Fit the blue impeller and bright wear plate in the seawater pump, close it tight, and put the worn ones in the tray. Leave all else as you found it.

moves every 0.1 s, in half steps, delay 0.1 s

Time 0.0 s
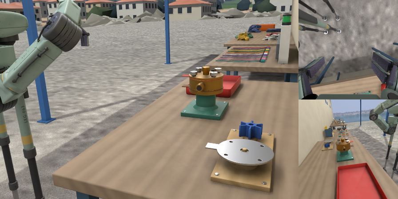C516 R415523558500600500563500578120e429503479

hold
B501501501
B503505502
B506510504
B510516507
B513521510
B515526511
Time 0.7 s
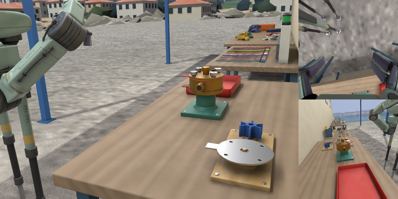C516 R418523561500600500562500578120e434503482

B517530513
B520533515
B522536516
B523538517
B525542519
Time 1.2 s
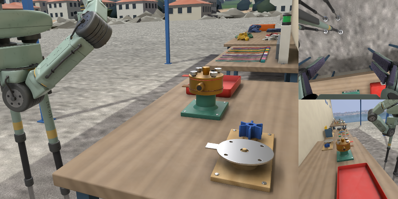C516 R434523573500600500558500581120e454503495

B525543519
B526544519
B526544519
B526544520
B525542519
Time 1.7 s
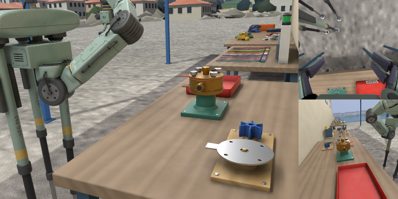C516 R456523591500600500552500585120e481503515

B524540518
B523538517
B522537517
B520534515
B517529513
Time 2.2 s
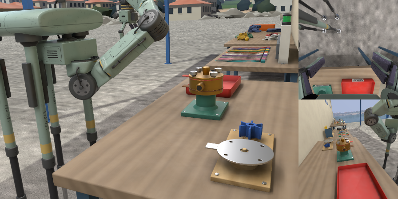C516 R474523610500600500546500589120e504503535

B515524511
B512520509
B509515507
B506510504
B503505502
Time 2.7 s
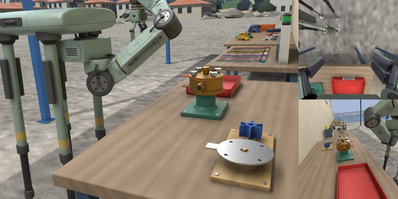C516 R485523621500600500543500590120e518503548

hold
hold
hold
hold
hold
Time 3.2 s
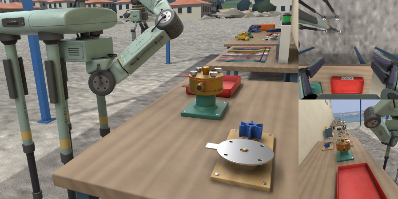C516 R486523622500600500542500591120e519503549

R500494500e500494500
R500480500e500480500
R500464500e500464500
R500452500e498454502
R500446500e496452501
R500450500e498456502
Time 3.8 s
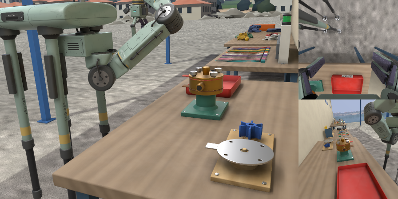C516 R486516622500600500542500591120e519497549

R500458500e500458500
R500462500e500458500
R500464500e502460500
R500474500e504466499
hold
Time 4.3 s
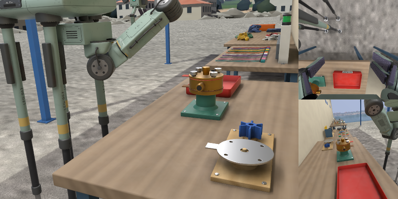C516 R486503622500600500542500591120e519483549

hold
hold
hold
hold
R512498469500532500460e501498466
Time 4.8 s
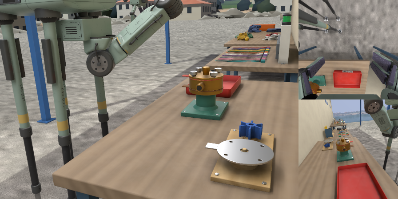C516 R486503622500600500542500591120e519483549

R525496439500566500460e498498429
R532500416500588500460e492498400
R533508410500594500460e482496386
R535512408500596500460e471496381
R535512408500598500460e458498381
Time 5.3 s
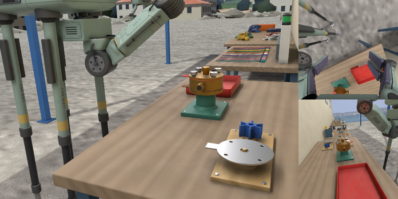C516 R492503607500600501585500553102e517483530

R535514408498598502460e447498387
R535514408498598502460
R535514408498596500460
R535516408498596500468e428504407
R535518410500596500500e447522420
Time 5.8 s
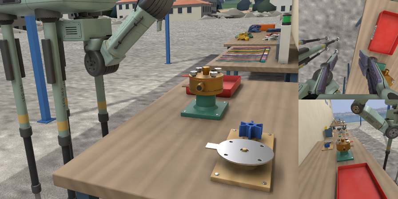C516 R501507582500600501594500465056e502482499

R537518410500598500500e440520427
R537518408498598500500e419508432
R535518408498600500500e403498442
R533518410498598500500
R535520410498596500500e415500462
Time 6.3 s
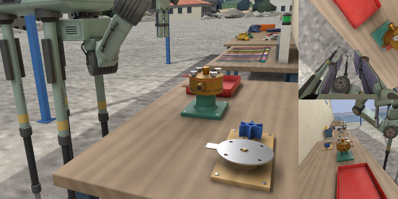C516 R511512557500600501530501405033e482486479

R535520408500596500500e438516465
R535520410500596500500e441512473
R535522412498596500500e440502483
R535522410498600500500e452508483
R535522412498596500500e457506488
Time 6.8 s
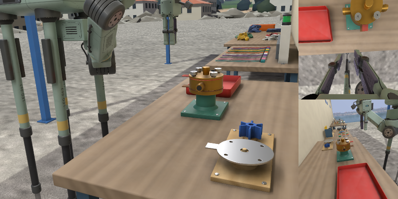C516 R521518533500600500443500418033e463488470

R537526408498598500500e468514485
R535526412498596500500e473512490
R534528414498596498500e484520486
R532528418498592498500e485514490
R531530424498586500500e482500497
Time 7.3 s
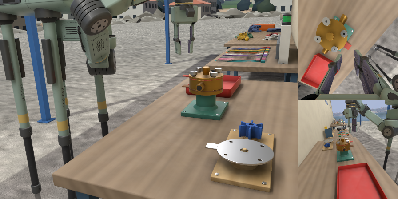C516 R530525509500600500400500493033e456492466

R523532441498572500500
R515528464498552500500e494504497
R508516483500526498500e501512494
R505506497500508498500e503508496
R500500500
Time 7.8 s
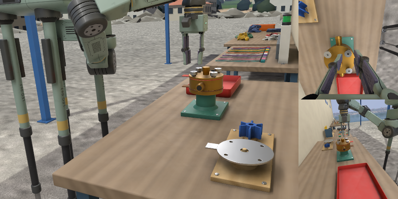C516 R535532496500600500412500548033e453493465

hold
R500504500500502500500
R499518504500522500500
R499532506500540500500
R497540504500532500500
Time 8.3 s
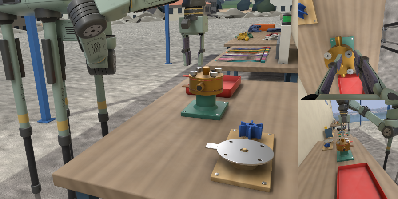C516 R535534496500600500415500553033e453493465

R498538500
R500524500
hold
hold
hold
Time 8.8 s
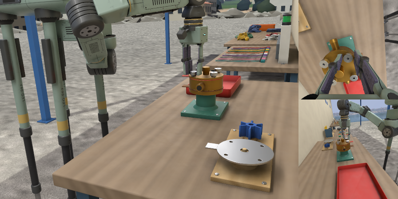C516 R535541497500600500424500565033e451493465

R500500500500500500480
hold
hold
hold
hold
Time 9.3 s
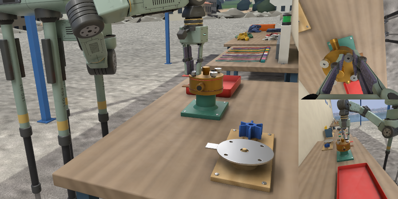C516 R535541496500600500424500565024e451493465

hold
hold
hold
R498498502500498502500
R498500502500488502500
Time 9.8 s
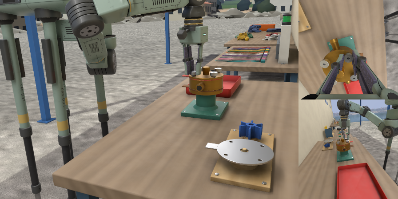C516 R535541496500600500424500565023e451493465

R498500502500472500500
R498498502500434500500
R498498502500398500500e522554475
R498498502500380502500
R498498502500378502500
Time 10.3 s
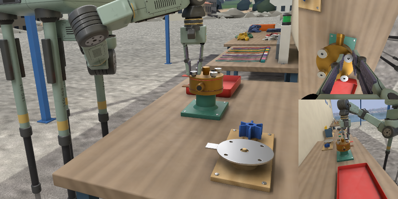C516 R535541496500600499400501504023e455502461

R498498502500376502500e514528490
R498498502500376502500e502504498
R498498502500378502500e502504498
R498498502500376502500e500500500
R498498500500376502500e498496502
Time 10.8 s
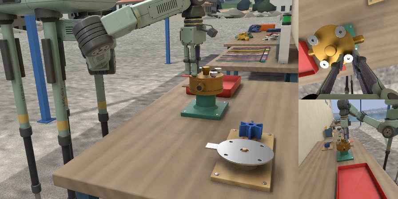C516 R535541496501600500444500417023e457506459

R498498500500378502500e500500500
R498498500500378500500e500500500
R498498500500376500500e500500500
R498498500498378500500e500498500
R498498500498376500500e498494502
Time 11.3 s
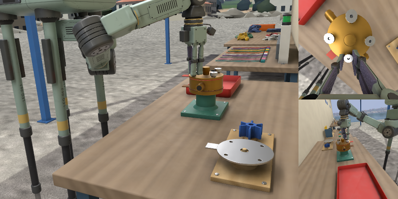C516 R535541496500600500559500419023e457506460

R498498500500376500500e500500500
R498498500500378500500e500500500
R498498500500378500500e498494502
R498498500500380500500e502504498
R498498500500380500500e500502500
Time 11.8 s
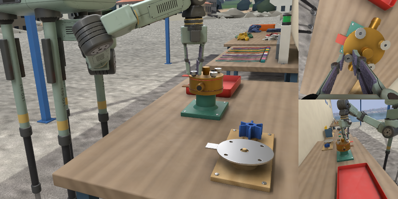C516 R535541496500600500600500508023e457506460

R500498500500376500500e498494502
R500498502500378500500e502500500
R500498502500376500500e500504498
R500498502500376500500e507512497
R498498502500386500500e500500500
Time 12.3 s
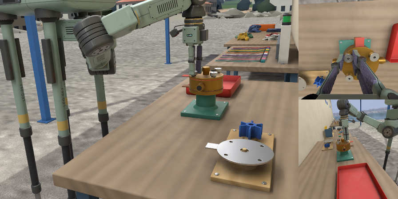C516 R535541496500600500537500593023e457506460

R498498502500426500500
R498498502500472500500e496494501
hold
R498498502500500500500
R500500500
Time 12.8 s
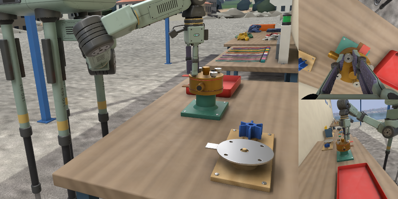C516 R535541496500600500493500600023e457506460

hold
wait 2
R498498502500512500510
R498498502500528500500
R498500502500564500500
R500500500500600500500e477454517
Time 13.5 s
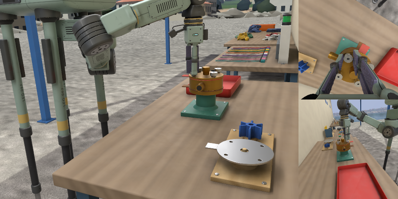C516 R535541496500600500503500600031e457505460

R500498500500616500500e481458518
R500498500500620500500e488476510
R500500498500620500500e496498499
R500500500500622500500e501506496
R500500500500618498500e496496501
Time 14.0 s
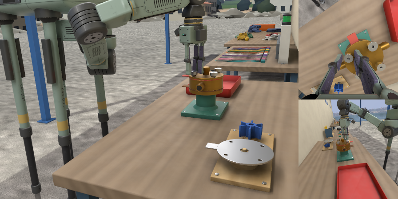C516 R535540496500600500587500550033e453498463

R500500500500622498500e496496501
R500500500500620500500e500500500
R500502500502620500500e500498502
R500500500500618500500e500500500
R500498500500622500500e502504498
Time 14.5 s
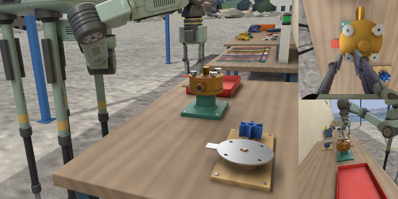C516 R535541496500600500584500446033e453497463

R500500502500618500500e500500500
R500502500500618500500e500500500
R500500500500620500500e502504498
R500500500500620500500e500500500
R500500500500620500500e498496502
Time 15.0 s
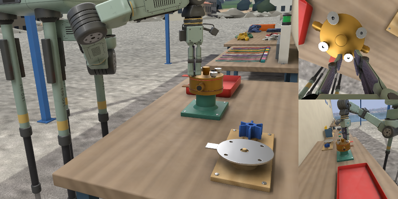C516 R535541496500600500489500401033e453498463

R500500500500622500500e500504498
R500500500500622500500e502504498
R500500500500618500500e500496502
R500500500500620500500e498496502
R500500500500620500500e498496502
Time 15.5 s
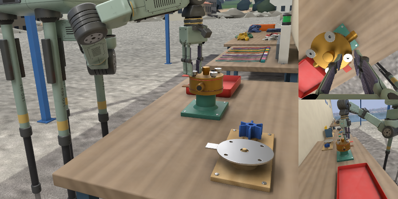C516 R535541496500600500406500465033e453498463

R500500500500620500500e500496502
R500500500500612500500
R500500500500572500500e492478511
hold
hold
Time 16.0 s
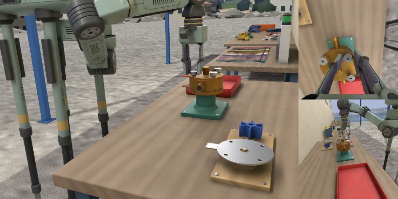C516 R535541496500600500418500557033e452494465

hold
R500500500500488500487
R500500500500472500500
R500500500500436500500
R500500502500400500500
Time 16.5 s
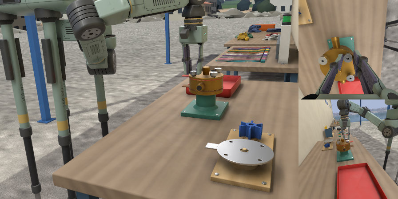C516 R535541496500600500413500550027e452495464

R497500504500380500500e526560475
R497498504500378502500e523550481
R496498501500376502495e513526492
R496500501500378502500e498500500
R496500501500376502500e500504498
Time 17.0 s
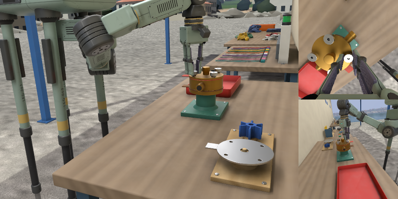C516 R536541496500600500418500443024e457506460

R496500501500378502500e500504498
R496498499500378502500e496494501
R496498499500378502500e500500500
R496498499500378502500e500500500
R496498499500378502500e498494502
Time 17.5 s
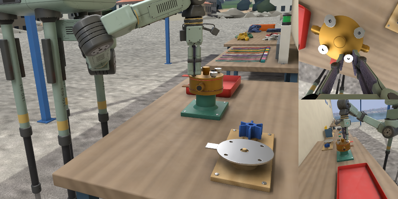C516 R535541497501600500515500401024e457507460

R496498499500378502500e500500500
R496498499500380500500e500496502
R498498500500378500500e498496502
R498498500500376500500e500498500
R498498500498376500500e498494502
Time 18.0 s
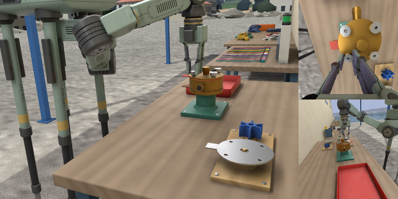C516 R535540497500600500591500458024e457506460

R498498500498378500500e500500500
R498498500500378500500e502502500
R500498500500378502500e498494502
R500498500500378502500e502500500
R500498500500378500500e502500500
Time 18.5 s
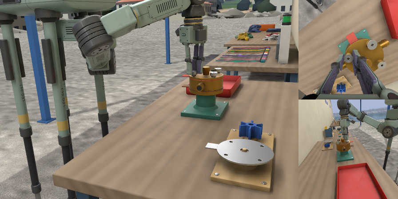C516 R535540496500600500577500564024e457506460

R500498502500380500500e507510497
R498498502500386500500e504504499
R498498502500426500500
R498498502500474500500
hold
